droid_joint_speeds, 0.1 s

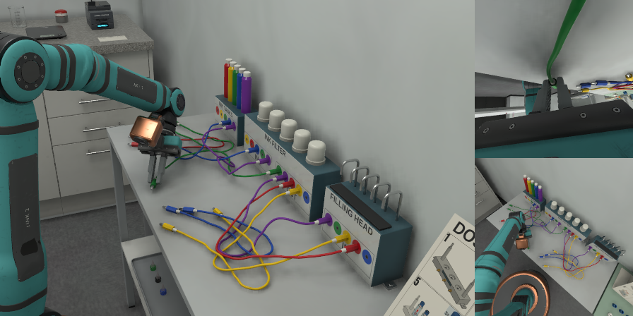R joints -44 5 116 -13 101 163, 417 277 25, -31 -61 -73, 89 -45 -1, 13. Camera 240 -906 710, 29 84 -46, 95 -32 2

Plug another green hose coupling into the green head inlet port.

[0.06, -0.19, -0.18, -0.40, 0.24, -0.66, 1.00]
